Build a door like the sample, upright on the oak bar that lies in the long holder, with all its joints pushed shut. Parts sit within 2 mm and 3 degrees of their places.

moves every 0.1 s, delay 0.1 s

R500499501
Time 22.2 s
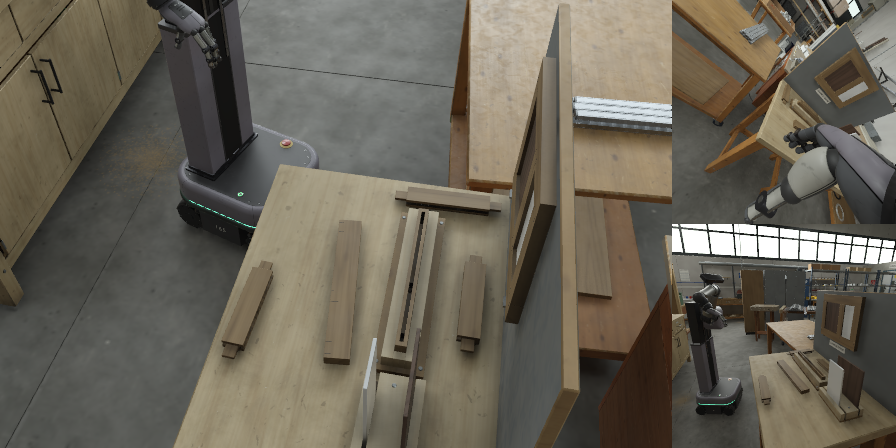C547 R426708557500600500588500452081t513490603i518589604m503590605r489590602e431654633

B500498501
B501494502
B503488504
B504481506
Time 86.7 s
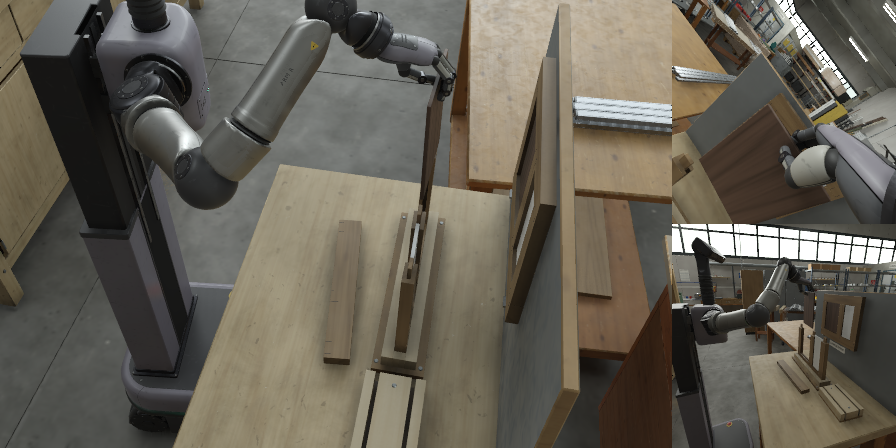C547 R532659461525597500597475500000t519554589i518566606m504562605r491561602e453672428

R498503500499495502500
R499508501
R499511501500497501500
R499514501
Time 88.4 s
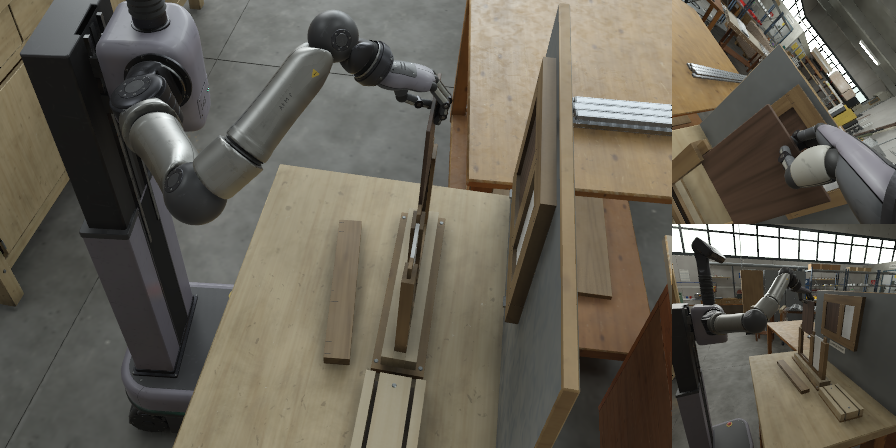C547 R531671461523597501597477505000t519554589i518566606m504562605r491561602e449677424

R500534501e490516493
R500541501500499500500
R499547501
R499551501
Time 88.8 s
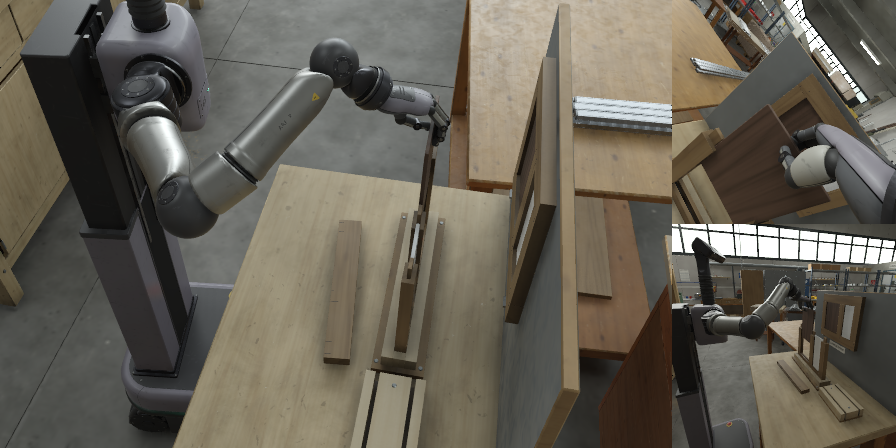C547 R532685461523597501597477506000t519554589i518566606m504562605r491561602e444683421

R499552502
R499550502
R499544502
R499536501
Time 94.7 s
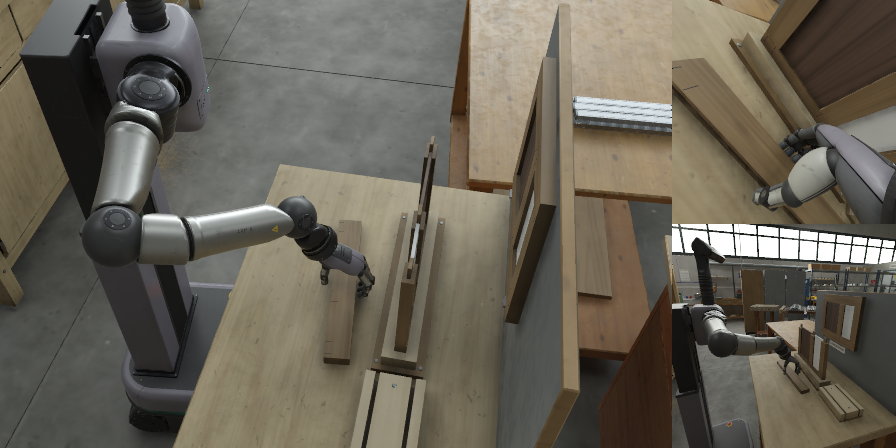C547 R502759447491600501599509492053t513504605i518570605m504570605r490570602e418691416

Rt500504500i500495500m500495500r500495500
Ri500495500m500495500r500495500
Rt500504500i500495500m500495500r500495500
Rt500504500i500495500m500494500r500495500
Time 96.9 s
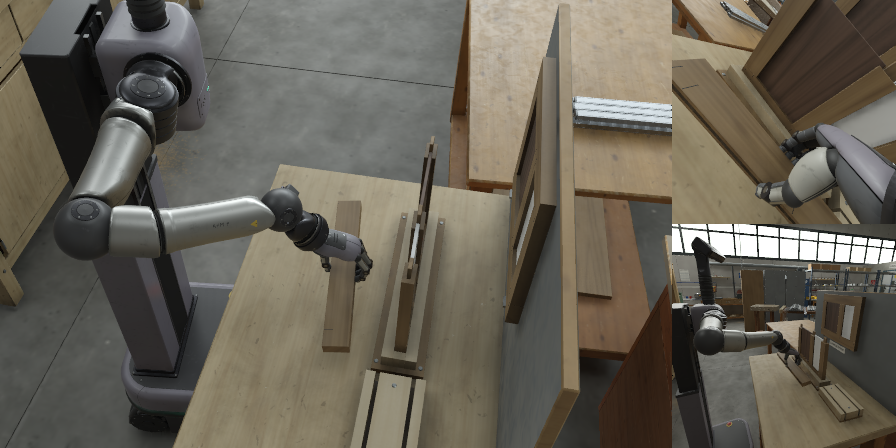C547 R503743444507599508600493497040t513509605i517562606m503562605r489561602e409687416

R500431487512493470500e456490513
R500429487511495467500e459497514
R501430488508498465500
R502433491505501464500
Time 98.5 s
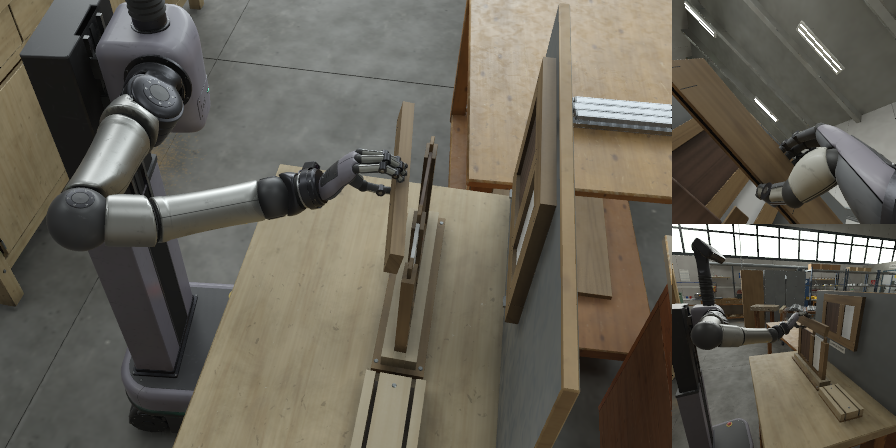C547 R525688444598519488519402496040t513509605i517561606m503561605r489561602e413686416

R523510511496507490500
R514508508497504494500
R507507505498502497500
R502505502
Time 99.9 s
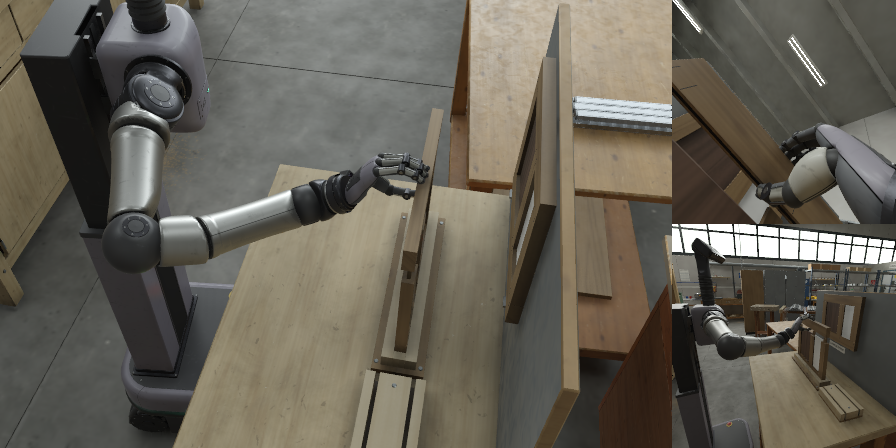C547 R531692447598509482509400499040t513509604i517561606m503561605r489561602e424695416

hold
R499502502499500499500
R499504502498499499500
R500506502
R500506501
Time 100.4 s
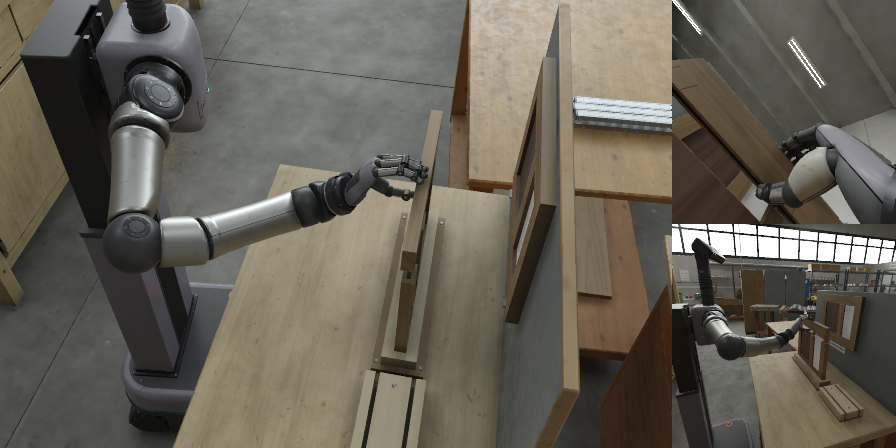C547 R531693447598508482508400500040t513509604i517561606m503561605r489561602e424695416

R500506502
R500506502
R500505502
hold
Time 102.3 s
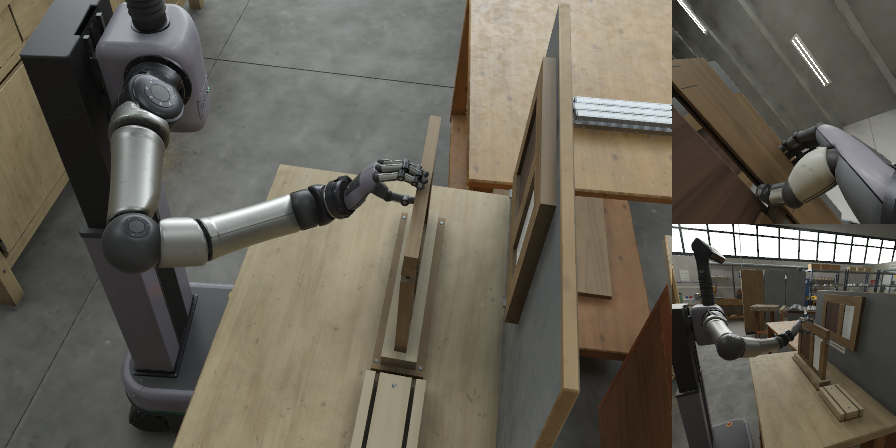C547 R531696447598513482513401499043t513508604i517563606m503563606r489563602e424695416

R498507502501500508500t500494500
R499510502t500492500
R500512501500500503500t500490500
R501510501500500501500
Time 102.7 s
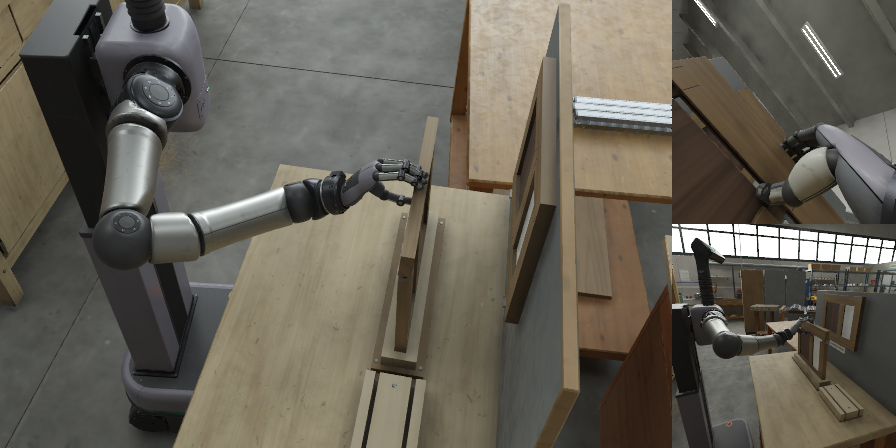C547 R530699448596523483523403498051t513503605i517567606m503567606r489567602e422693416

R500508501t500504500i500503500m500503500r500503500
R500506501t500507500
Rt500507500
Ri500501499
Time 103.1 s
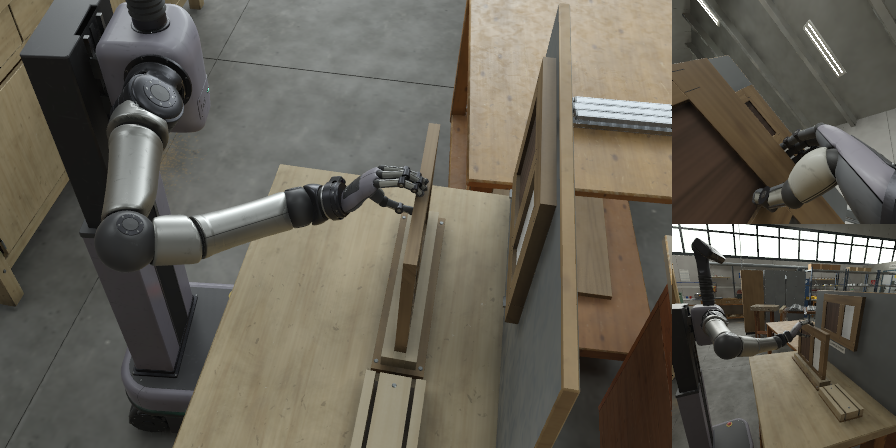C547 R530701447596523483523403498051t513506605i517570606m503570606r489569602e422694416

Rm501500499
Ri500499499m501499499
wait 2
R499500502t500493500i500507500m500507500r500507500
Rt500494500i500508500m500508500
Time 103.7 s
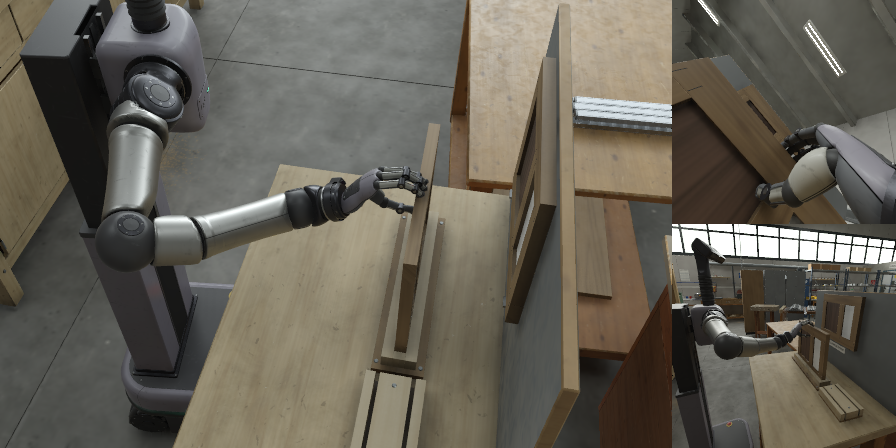C547 R531702447596524483524403498052t513507605i517572605m504571605r489571602e422694416

R496500502
R494499502i500501500m500502500
R488498503
R482497505
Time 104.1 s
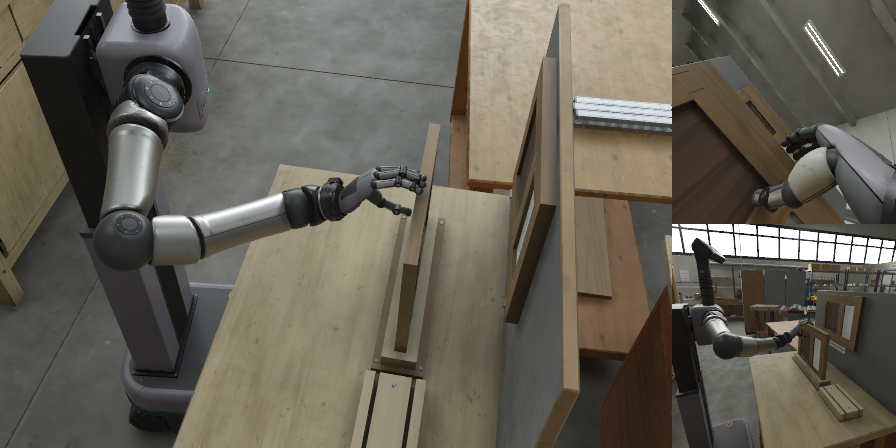C547 R529702448596524483524403498062t512502605i517577605m504578605r489576602e422694416

R474494507
R468491508
R466488508
R468486507e475476503
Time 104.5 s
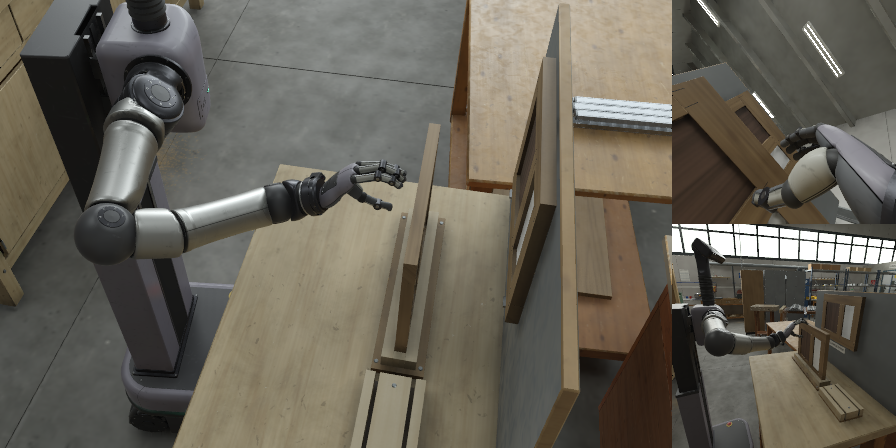C547 R520700449596524483524403498062t513502605i517577605m504577605r489576602e416689416

R475487506
R483490504
R492494503
R497497501
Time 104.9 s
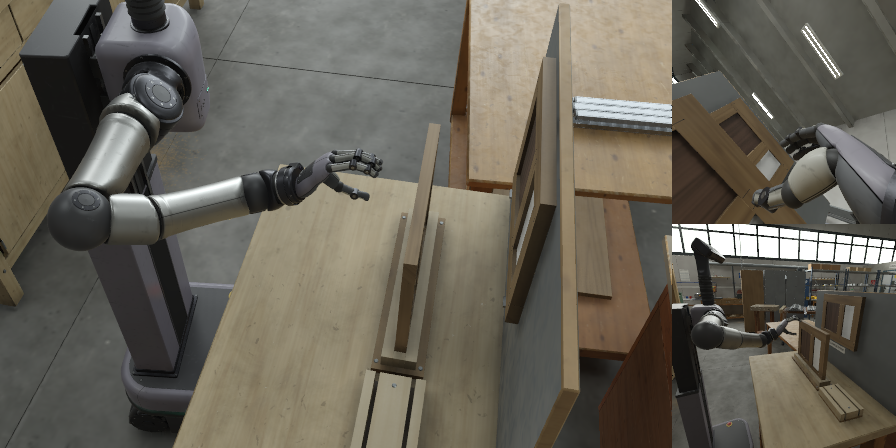C547 R512696451596524483524403498062t513502605i517577605m504577605r489576602e408682417

hold
hold
hold
hold
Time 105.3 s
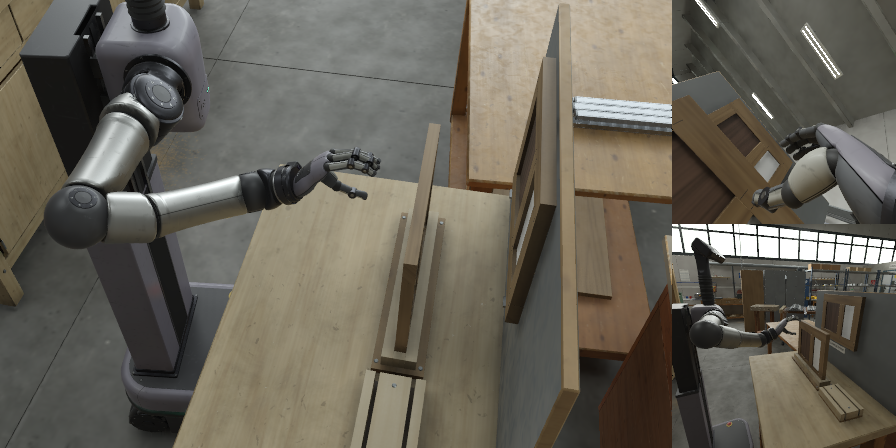C547 R511696451596524483524403498062t513502605i517577605m504577605r489576602e407682417

hold
hold
hold
hold
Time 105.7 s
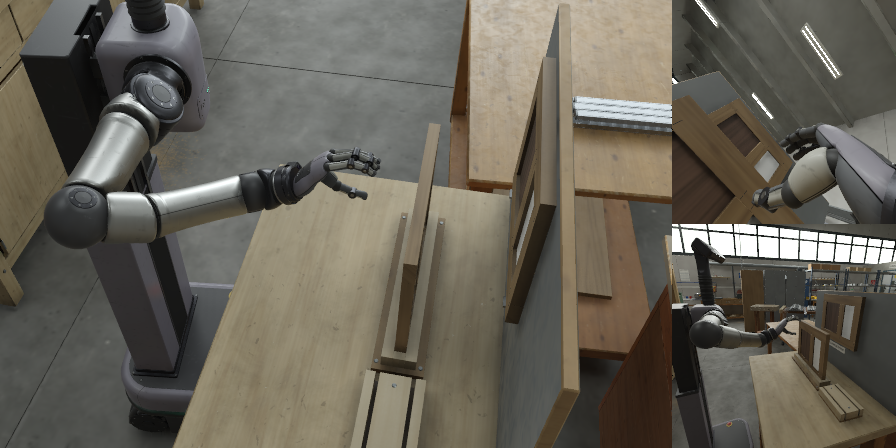C547 R511696451596524483523403498062t513502605i517577605m504577605r489576602e407682417

done
